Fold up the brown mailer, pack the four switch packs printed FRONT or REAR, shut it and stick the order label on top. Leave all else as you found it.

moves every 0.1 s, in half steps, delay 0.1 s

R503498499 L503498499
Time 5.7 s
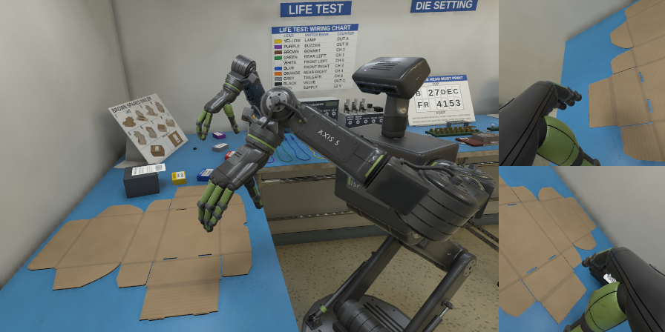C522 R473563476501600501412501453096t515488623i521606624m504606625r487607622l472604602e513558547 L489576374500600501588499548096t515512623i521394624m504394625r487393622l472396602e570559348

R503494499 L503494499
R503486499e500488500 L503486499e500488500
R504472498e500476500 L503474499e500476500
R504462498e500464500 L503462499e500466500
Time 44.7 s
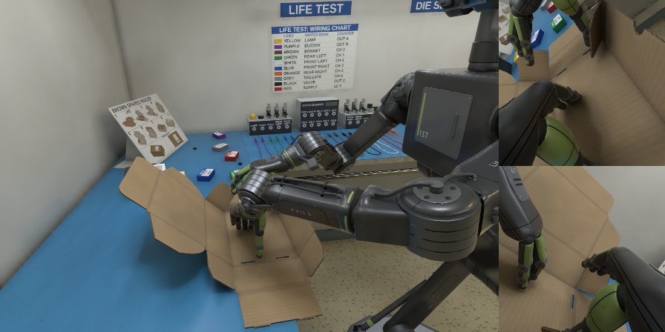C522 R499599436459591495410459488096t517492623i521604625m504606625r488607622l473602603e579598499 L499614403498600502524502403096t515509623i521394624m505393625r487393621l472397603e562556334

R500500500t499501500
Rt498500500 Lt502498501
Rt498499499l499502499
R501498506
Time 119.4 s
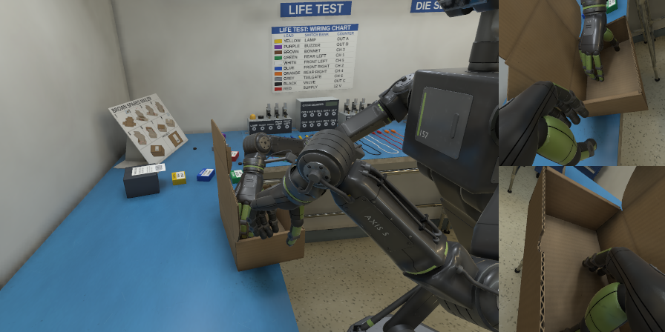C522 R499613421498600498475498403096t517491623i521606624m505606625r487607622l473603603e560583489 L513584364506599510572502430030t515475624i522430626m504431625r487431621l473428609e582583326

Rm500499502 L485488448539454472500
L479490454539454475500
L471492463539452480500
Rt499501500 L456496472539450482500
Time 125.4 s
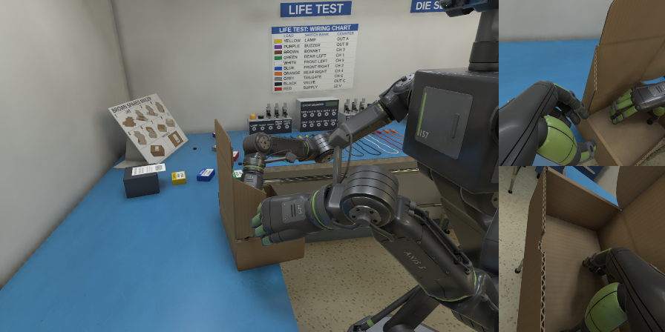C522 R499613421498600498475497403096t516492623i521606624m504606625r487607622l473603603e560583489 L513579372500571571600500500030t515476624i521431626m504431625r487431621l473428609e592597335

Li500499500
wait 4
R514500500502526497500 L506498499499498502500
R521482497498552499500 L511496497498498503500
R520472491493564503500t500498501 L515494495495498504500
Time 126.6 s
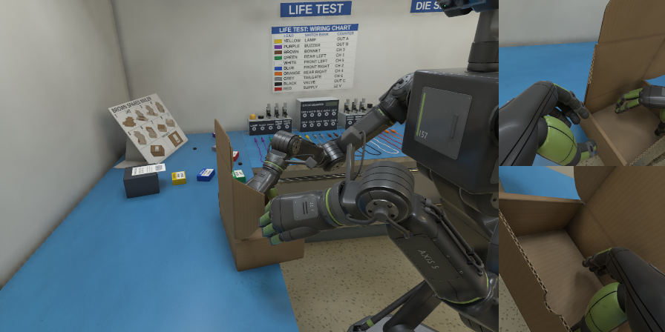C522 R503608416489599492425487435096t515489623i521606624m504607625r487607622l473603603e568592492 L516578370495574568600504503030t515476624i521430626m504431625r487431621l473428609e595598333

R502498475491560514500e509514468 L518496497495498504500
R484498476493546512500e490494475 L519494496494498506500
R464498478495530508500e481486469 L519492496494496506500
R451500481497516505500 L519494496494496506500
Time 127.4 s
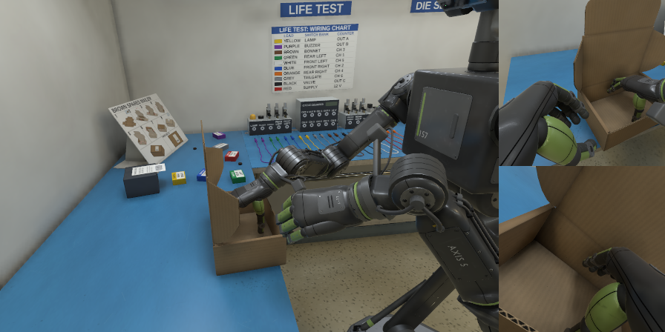C522 R488609407476597493407475473096t515488623i521606624m504606625r487607622l473603603e566591477 L523577368487578561599512506030t515476624i521430626m504431625r487431621l473428609e601600331

R449492487 L519492493492496505500
R483466501502500497500 L517492492491498506500
R514436516504500490500 L514490490493498507500
R521412527502500489500 L509490489493498507500
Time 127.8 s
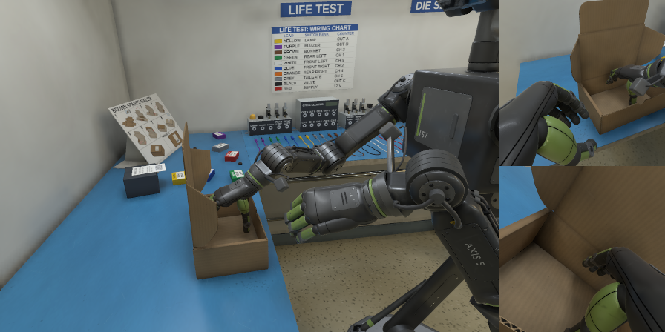C522 R481604405478597494406477474096t515488623i521606624m504606625r487607622l473603603e561586472 L526575365482581556598517508030t515476624i521430626m504431625r487431621l473428609e605600329

R513406539502500494500 L503492488491500506500
R516424565e482474548 L497492486492502505500
R528452591e495490582 L494492487494502506500
R535474610e515508597 L493492489494500506500
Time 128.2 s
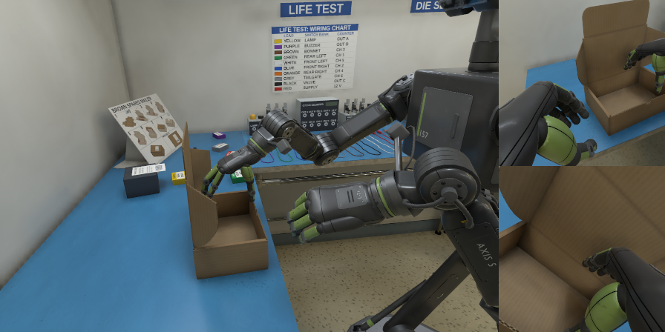C522 R485586419481598495405481474096t515488623i521606624m504606625r487607622l473603603e557580482 L526574361478583552597522506030t515476624i521430626m504431625r487431621l473428609e606599326

R541486618499502502500 L492494490495500504500
R547492617499504502500 L493492489495502504500
R552498613499506502500 L494494487495502504500
R556500611500508500500 L496494491498500503500
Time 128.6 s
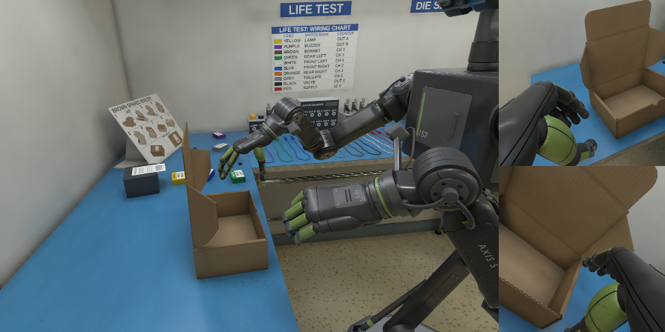C522 R495584443479598495405479477096t515488623i521606624m504606625r487607622l473603603e566584503 L524573358476584549597525505030t515476624i521430626m504431625r487431621l473428609e605598325

R559502608500510500500
R562502608500512500500
R562504608501512498500
R562504608501512498500
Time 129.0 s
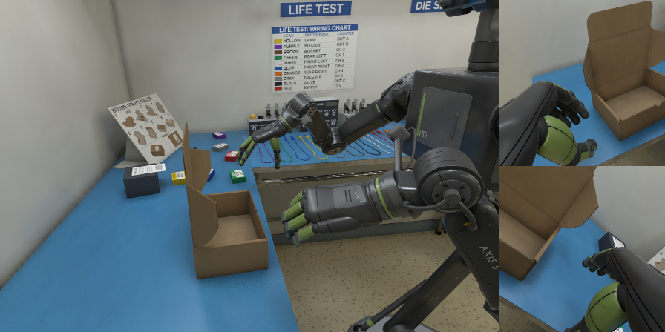C522 R507585466479598497404479485096t515488623i521606624m504606625r487607622l473603603e580586522 L523573358475584549597526505030t515476624i521430626m504431625r487431621l473428609e605598325

R562504608501514498500
R563504606500514500500e599468586
R557502597500512500500e600462577
R537500561
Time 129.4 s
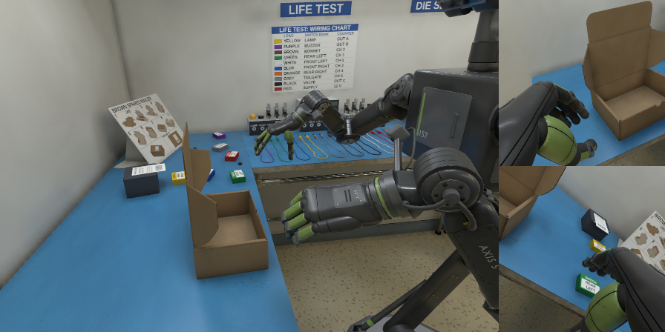C522 R519585487478598498403478493096t515488623i521606624m504606625r487607622l473603603e596582536 L523573358475584549597526505030t515476624i521430626m504431625r487431621l473428609e605598325

R513498520
hold
hold
hold
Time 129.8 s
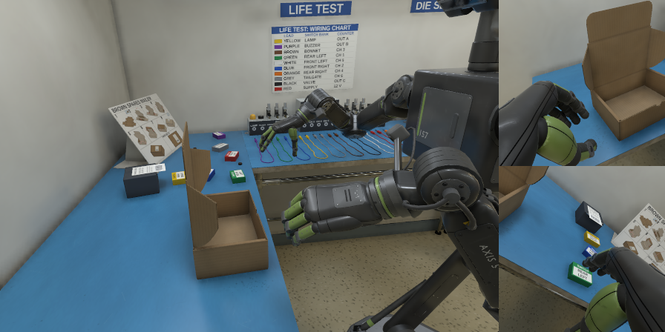C522 R522585492479598499402479495096t515488623i521606624m504606625r487607622l473603603e604579542 L523573358475584549597526505030t515476624i521430626m504431625r487431621l473428609e605598325

hold
R504496500 L506496502
R506496502 L506496502
R504498500
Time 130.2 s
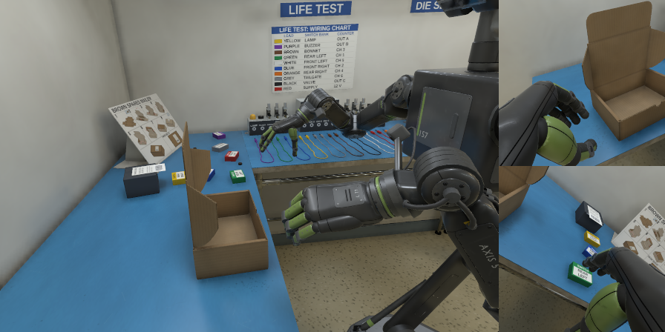C522 R522585492479598499402479495096t515488623i521606624m504606625r487607622l473603603e604579542 L524572358475584549597526505030t515476624i521430626m504431625r487431621l473428609e605598325

hold
hold
B501499501
B509496509
L503498499 B522490523
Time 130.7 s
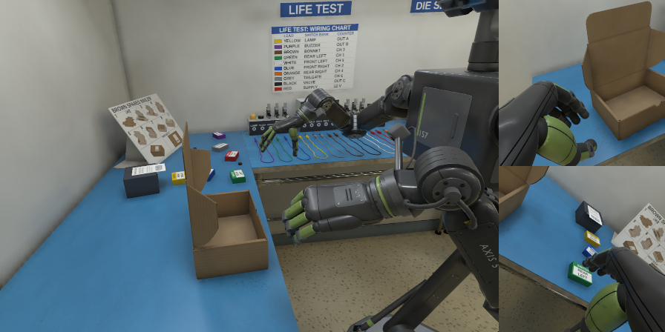C522 R522585492479598499402479495096t515488623i521606624m504606625r487607622l473603603e604579542 L524572358475584549597526505030t515476624i521430626m504431625r487431621l473428609e605598325

B535483536
B544479545
B548478548
B546479546
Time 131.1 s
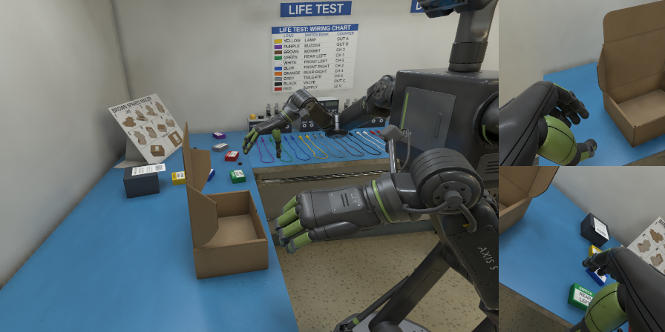C522 R503585485479598497403479485096t515488623i521606624m504606625r487607622l473603603e579579543 L518572352470584546596526515030t515476624i521430626m504431625r487431621l473428609e601598327

B537483538
B525488527
B511495512
hold
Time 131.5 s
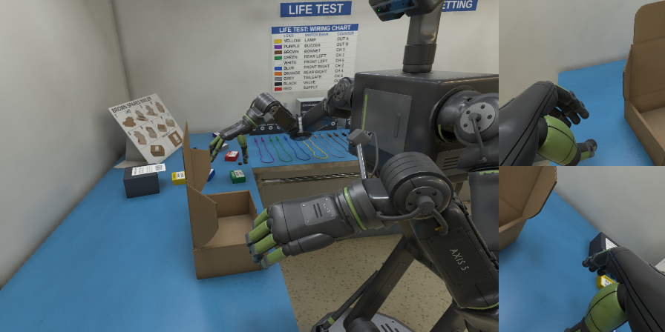C522 R477586476480598494406480474096t515488623i521606624m504606625r487607622l473603603e549578542 L507573346466584542593525525030t515476624i521430626m504431625r487431621l473428609e596598330

hold
hold
hold
hold
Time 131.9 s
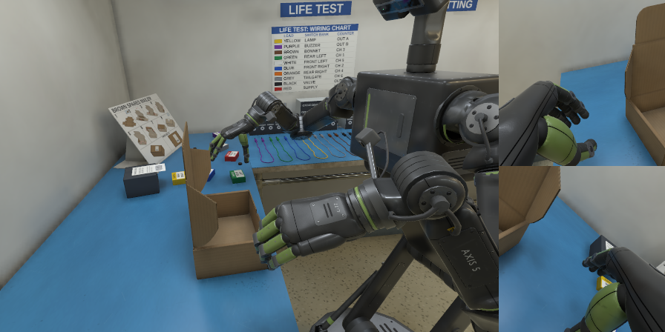C522 R479585475479598494406479474096t515488623i521606624m504606625r487607622l473603603e548579542 L510572345465584542593526526030t515476624i521430626m504431625r487431621l473428609e595598330

hold
hold
hold
hold
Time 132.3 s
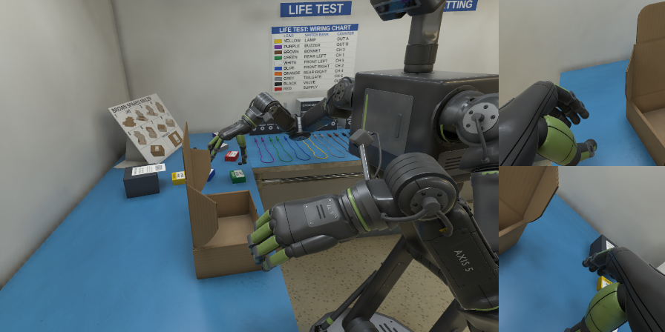C522 R478586475480598494406479474096t515488623i521606624m504606625r487607622l473603603e548579542 L508572345465584542593526526030t515476624i521430626m504431625r487431621l473428609e595598330

hold
hold
hold
hold
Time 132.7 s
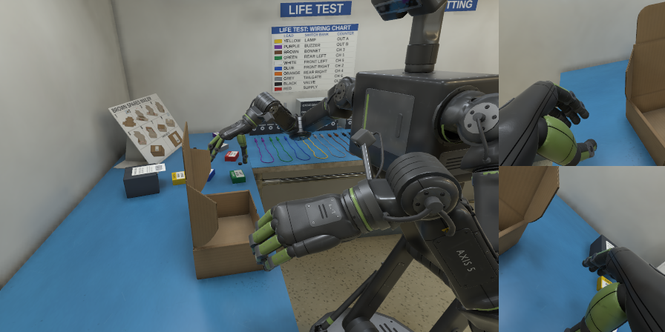C522 R478585475480598494406479474096t515488623i521606624m504606625r487607622l473603603e548579542 L509572345465584542593526526030t515476624i521430626m504431625r487431621l473428609e595598330

hold
R512512538504502490500t500510502i500495501m500494500r500494500l500496502
R520528577506504480500i500494501m500499500l500497502
R524538600506506475500t500522503i500492503m500495501r500494500
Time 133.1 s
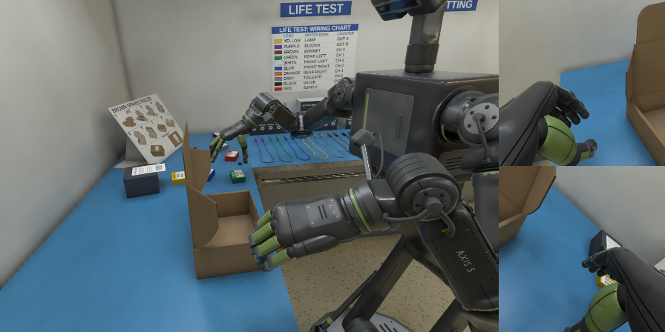C522 R480589483487599497404486475092t515495624i521601625m504603625r488602622l473599605e553575546 L509572345465584542593526526030t515476624i521430626m504431625r487431621l473428609e595598330

R521542605506504475500t500504500i500495500m500495500r500496500l499497501e565490529
R511548595503504483500i500496500m500496500r500495500
R500550575504502490500m500496499r500496500l500499501
R497532543t499500500i500501500m500499500l500500501
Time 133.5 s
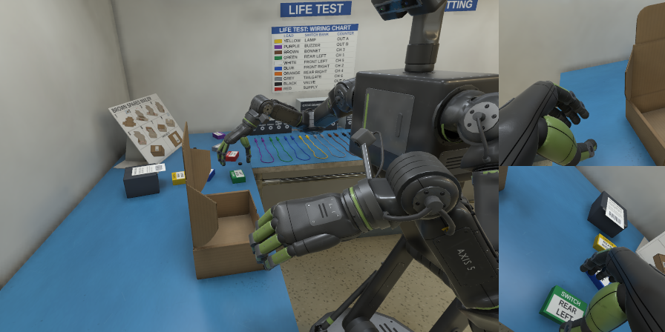C522 R483598501499600499403499477081t516501625i521595626m504599626r488597622l472596606e564575550 L509572345465584542593526526030t515476624i521430626m504431625r487431621l473428609e595598330

R500508514t499499500i500499500m500496500
Rt500499500
hold
hold
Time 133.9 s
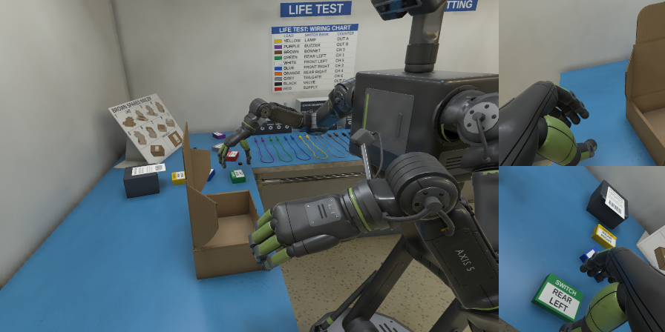C522 R483600505500600500403500477080t515500624i521594626m504595625r488596622l473595607e567576550 L509572345465584542593526526030t515476624i521430626m504431625r487431621l473428609e595598330

hold
R499498497
R499496497
hold
hold
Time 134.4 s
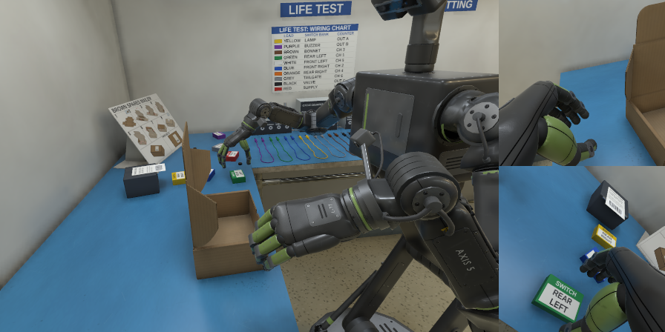C522 R482600505500600500403500477080t515499624i521594626m504595625r488596622l473594607e566576550 L509572345465584542593526526030t515476624i521430626m504431625r487431621l473428609e595598330

hold
R506514487t500512500i500490500m500488500r500488500l500488502
R507530478i500489500
R506538483t500511500i500490500m500488500r500489500l500488501
